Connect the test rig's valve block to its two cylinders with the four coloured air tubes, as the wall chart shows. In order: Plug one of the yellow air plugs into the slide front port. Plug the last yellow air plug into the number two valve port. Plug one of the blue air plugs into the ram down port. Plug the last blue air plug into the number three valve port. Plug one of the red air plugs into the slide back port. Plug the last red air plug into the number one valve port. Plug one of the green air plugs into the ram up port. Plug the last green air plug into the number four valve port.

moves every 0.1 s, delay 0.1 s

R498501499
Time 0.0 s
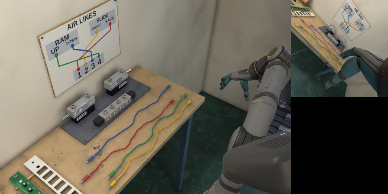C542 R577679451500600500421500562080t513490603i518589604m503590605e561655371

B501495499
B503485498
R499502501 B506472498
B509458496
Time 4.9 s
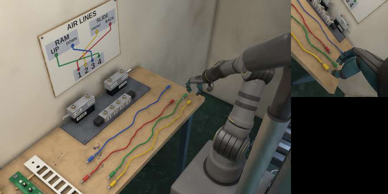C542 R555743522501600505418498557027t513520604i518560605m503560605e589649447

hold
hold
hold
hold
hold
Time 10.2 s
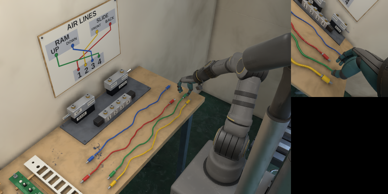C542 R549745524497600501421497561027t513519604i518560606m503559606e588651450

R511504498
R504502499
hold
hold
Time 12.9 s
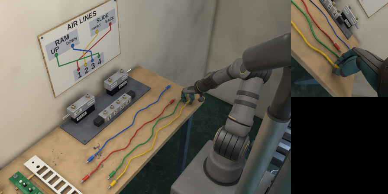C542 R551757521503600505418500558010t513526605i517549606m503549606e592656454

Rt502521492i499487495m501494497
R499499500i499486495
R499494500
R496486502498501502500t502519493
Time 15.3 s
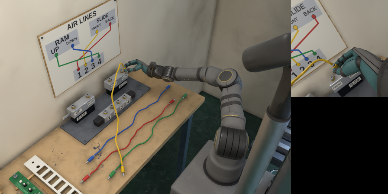C542 R470719541403512481481497598008t511528604i517548605m504549605e577694478

R458511494497502503500
R470510495499502502500
R482508498
R492505499
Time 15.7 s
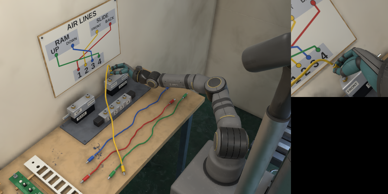C542 R456722539402507483483499599008t511528604i517548605m504550605e569701479

R497503500500500500500
hold
hold
Rt505520492i500488495m499493497
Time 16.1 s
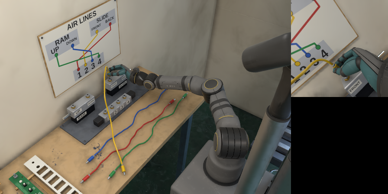C542 R455724539402507483483499599008t511528604i517548605m504550605e568702479

hold
hold
R501500500494500503500
R502501501489500506500
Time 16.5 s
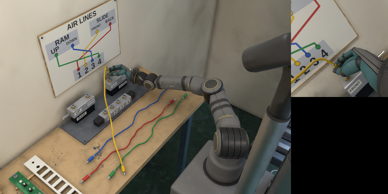C542 R455724539402507483483499599008t512528604i518548605m502549605e568702479

R502502501489500506500
R502503501
R501505500
R500506500
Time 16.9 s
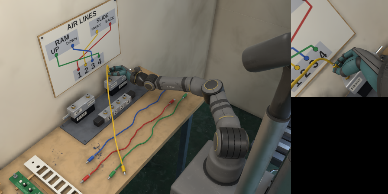C542 R455724539401499483483509598008t512528604i518548605m502549605e568703479

R500506500
R500506500
hold
hold
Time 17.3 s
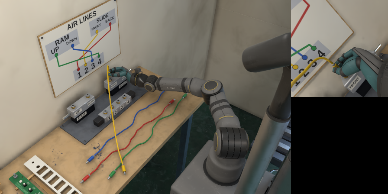C542 R456726539401499483483509598008t514528604i518548605m502549605e568704479

Rt501519493m501494497
hold
hold
hold
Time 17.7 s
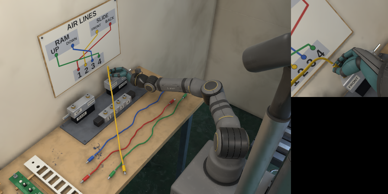C542 R456726540401499483483509598008t513528604i518548605m503550605e568704479

hold
R498504498502500500500t503523491i499485494m501492497
R498507498504500500500t504530486i498480491m501489495
R498511498505500501500t504531485
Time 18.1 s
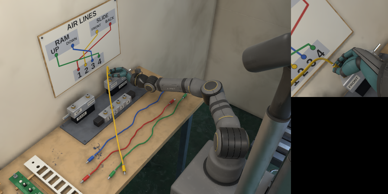C542 R455727539401499483483507598008t513528604i518548606m503550605e567705479

R498515498505500501500i497479490m500488494
R498516499i496480491
R498517499502500499500
R498516499
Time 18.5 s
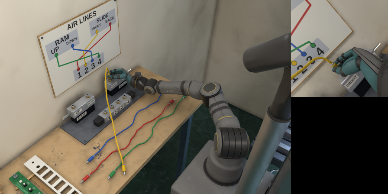C542 R455729539401498483483502599007t515529604i519549606m502549605e566708479

R498511499t501530485i497478489m502489495
R498503499498500498500
R498496499496499498500
R498494499
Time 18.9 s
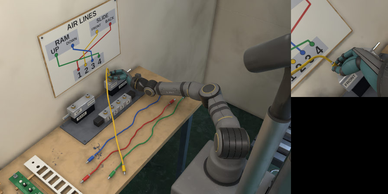C542 R455730539401499483483502599007t516529604i519549606m503550605e566707479

hold
Rt503530484
hold
hold
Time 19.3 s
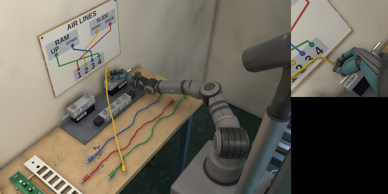C542 R455729539401499483483505598007t514529604i518549606m503550605e567706479

R500499500
hold
hold
Rt505530484
hold
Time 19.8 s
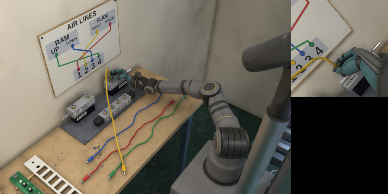C542 R455729539402499483483504598007t514529604i518549606m503550605e567706479

R500499500
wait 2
Rt503522490i498484493m501492496
Rt501507498i499495498m500498499
Rt500499500i501501500m500501500
Rt501499500i502501500m500501500
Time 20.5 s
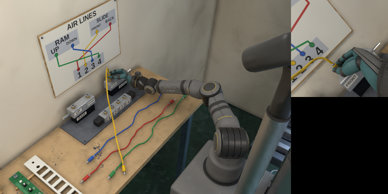C542 R455729539402499483483504598011t514527604i518550606m503551606e567706479

Rt501499500i501502500m500502500
Rt501498500i500502500m500502500
Rt500495500i500507500m500506500
Rt499494500m500504500
Rt499497500i500504500
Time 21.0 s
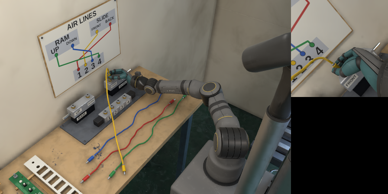C542 R455729539402499483483504598018t514524604i518555606m503555606e567706479

Ri500501499m501500500
R502500500t499499500i500501499m501502500
R507498500t499497500i500503500m501504500
R516496501i500503500
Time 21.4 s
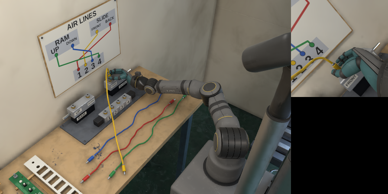C542 R456729539402499483483504598024t513521604i518558605m504558606e568706479

R531494501501500499500
R547493499502498499500
R561492492504496497500
R567490482507493496500
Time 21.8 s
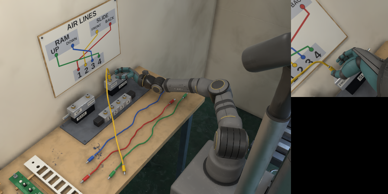C542 R469727539402501482482502598028t513519604i518560605m504560606e580701479

R566491469509489493500
R558492458511485491500
R544496447513481487500
R530499439514478485500
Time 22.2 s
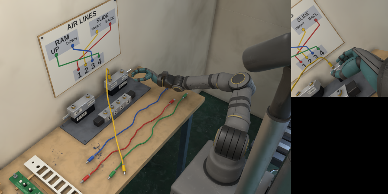C542 R491724524407516467465492593028t513519604i518560605m504560606e596687472

R516502432515476483500
R507504428515474481500
R502505425515473480500
R500505424515472479500
